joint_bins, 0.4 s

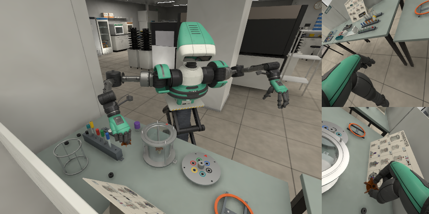R joints 89 105 -76 108 108 -59 -26, 431 -463 217, 2 -1 -100, 90 44 1, 5, tips 15 30 125, 16 56 126, 6 45 63, -10 43 56, -22 42 51. L joints 116 122 -84 132 91 -75 10, 340 440 264, 0 0 -100, -100 0 0, 96, tips 15 12 123, 21 -106 124, 4 -106 125, -13 -107 122, -28 -104 102. Torso joints 216. Base. Camera 963 -412 703, -84 19 -51, 22 97 -1

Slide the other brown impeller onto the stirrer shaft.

136 135 153 176 138 107 148 0 128 128 128 128 128 128 128 128 128 128 128 128 128 128 128 128 128 128 128 128 128 128 255 128 128 128 128 128 128 128 128 128 128 128 128 128 128 128 128 128 128 128
